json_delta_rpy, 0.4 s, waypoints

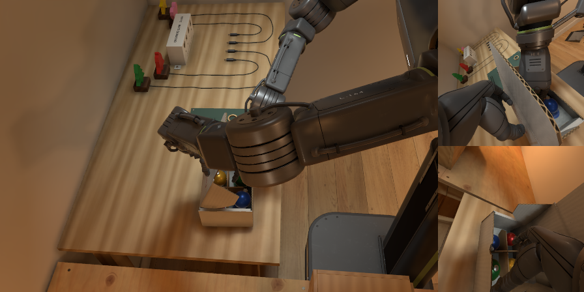R 434 39 114, 4 -20 -98, 59 80 -14, 56, tips 12 -7 104, 12 86 105, 5 36 62, -8 34 55, -18 33 50. L 518 88 187, -12 25 -96, -6 96 26, 25, tips 12 -13 104, 12 -66 105, 5 -37 62, -8 -34 56, -18 -33 50. Base. Camera 344 646 983, 15 -61 -78, -99 -12 -10

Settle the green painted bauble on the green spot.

{"right": {"position": {"x": -21.3, "y": -4.8, "z": 2.3}, "rotation": {"roll": 0.6, "pitch": 11.7, "yaw": -15.1}, "thumb": {"thumb_x": 0.0, "thumb_y": 0.6, "thumb_z": 0.3}, "index": {"index_x": 0.1, "index_y": -0.6, "index_z": -0.1}, "middle": {"middle_x": -0.1, "middle_y": 0.1, "middle_z": -0.7}, "little": {"little_x": 0.7, "little_y": 0.1, "little_z": -0.2}}, "left": {"position": {"x": 0.0, "y": 0.2, "z": 0.0}, "grip": 0.31, "thumb": {"thumb_x": -0.1, "thumb_y": 0.4, "thumb_z": 0.0}, "middle": {"middle_x": 0.0, "middle_y": 0.0, "middle_z": 0.1}, "ring": {"ring_x": 0.0, "ring_y": 0.0, "ring_z": 0.1}, "little": {"little_x": 0.5, "little_y": 0.2, "little_z": -0.5}}, "base": {"forward": 0.2, "left": 0.1, "turn_left": 0.0}}
